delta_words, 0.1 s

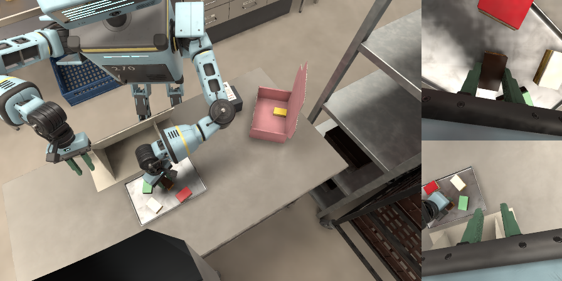R -431 750 303, 15 92 -36, -92 0 -39, 30. L -213 988 337, 14 98 -11, -59 0 -81, 35. Base. Camera 1010, -2 88 47, 100 2 0

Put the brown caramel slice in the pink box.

L right 19 up 27 away 9 tipaway 0 close 1 B500500500
